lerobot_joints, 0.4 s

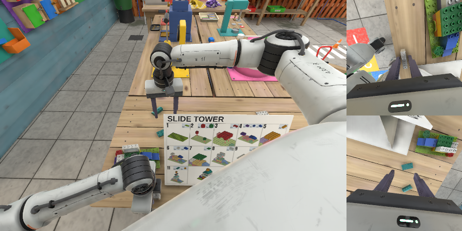R joints 84 39 -94 91 -94 83 -106, 500 -198 148, 0 0 -100, 37 93 0, 70. L joints 53 11 -92 111 52 -94 -21, 266 -16 35, 1 0 -100, 87 -50 0, 29. Torso joints 387. Base. Head -29 50. Camera 137 -37 611, 56 -31 -77, -48 -88 0
{"right_j1.pos": 84.4, "right_j2.pos": 39.2, "right_j3.pos": -93.6, "right_j4.pos": 90.9, "right_j5.pos": -94.4, "right_j6.pos": 82.7, "right_j7.pos": -106.1, "right_grip.pos": 55, "left_j1.pos": 52.8, "left_j2.pos": 11.4, "left_j3.pos": -92.1, "left_j4.pos": 110.9, "left_j5.pos": 52.2, "left_j6.pos": -94.3, "left_j7.pos": -21.0, "left_grip.pos": 22, "t1.pos": 386.6, "forward.pos": 0.0, "left.pos": 0.0, "turn_left.pos": 0.0, "pan.pos": -28.7, "tilt.pos": 50.2}

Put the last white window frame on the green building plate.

{"right_j1.pos": 84.4, "right_j2.pos": 39.2, "right_j3.pos": -93.6, "right_j4.pos": 90.9, "right_j5.pos": -94.4, "right_j6.pos": 82.7, "right_j7.pos": -106.1, "right_grip.pos": 55, "left_j1.pos": 52.8, "left_j2.pos": 11.4, "left_j3.pos": -92.2, "left_j4.pos": 110.9, "left_j5.pos": 52.2, "left_j6.pos": -94.3, "left_j7.pos": -21.1, "left_grip.pos": 0, "t1.pos": 386.6, "forward.pos": 0.0, "left.pos": -0.1, "turn_left.pos": 0.0, "pan.pos": -28.7, "tilt.pos": 50.2}
